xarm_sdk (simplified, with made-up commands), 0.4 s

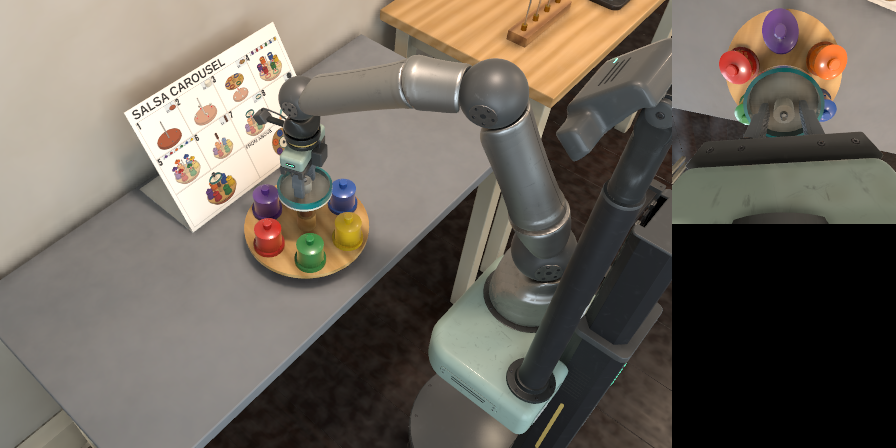R 489 165 178, 0 0 -100, 34 -94 0, 42. Base. Camera -180 816 1203, 42 -47 -78, -74 -67 0
arm.set_servo_cartesian([488.8, 164.9, 177.9, 179.8, 0.2, 20.1])
arm.set_gripper_position(328)
base.move(0.0, 0.0, 0.0)

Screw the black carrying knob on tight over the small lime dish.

arm.set_servo_cartesian([491.6, 157.9, 220.3, 179.9, 0.2, 20.1])
base.move(0.0, -0.1, 0.0)
